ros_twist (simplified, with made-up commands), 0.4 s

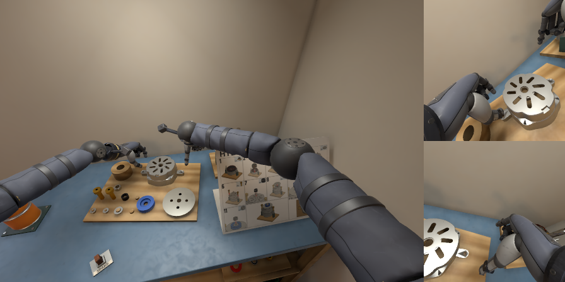R 706 26 123, 5 13 -99, 95 -32 0, 70, tips 15 -12 123, 15 103 124, 6 44 74, -10 40 66, -21 39 60. L 712 242 97, 13 -26 -96, -94 26 -20, 24, tips 15 -20 124, 15 -73 125, 7 -44 74, -10 -40 66, -21 -39 60. Base. Camera 137 -9 618, 79 -8 -60, -10 -99 0

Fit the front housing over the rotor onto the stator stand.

right_twist: {linear: {x: -0.006, y: 0.030, z: -0.020}, angular: {x: 0.00, y: 0.00, z: 0.00}}
right_gripper: {position: 0.060}
right_thumb: {thumb_x: 0.000, thumb_y: 0.032, thumb_z: 0.005}
right_index: {index_x: -0.002, index_y: -0.025, index_z: 0.005}
right_middle: {middle_x: 0.000, middle_y: 0.000, middle_z: 0.000}
right_ring: {ring_x: 0.000, ring_y: 0.000, ring_z: 0.000}
right_little: {little_x: 0.000, little_y: 0.000, little_z: 0.000}
left_twist: {linear: {x: -0.006, y: 0.007, z: -0.005}, angular: {x: 0.00, y: 0.00, z: 0.00}}
left_gripper: {position: 0.024}
left_thumb: {thumb_x: 0.000, thumb_y: 0.000, thumb_z: 0.000}
left_index: {index_x: 0.000, index_y: 0.000, index_z: 0.000}
left_middle: {middle_x: 0.000, middle_y: 0.000, middle_z: 0.000}
left_ring: {ring_x: 0.000, ring_y: 0.000, ring_z: 0.000}
left_little: {little_x: 0.000, little_y: 0.000, little_z: 0.000}
cmd_vel: {linear: {x: 0.000, y: 0.000}, angular: {z: 0.000}}
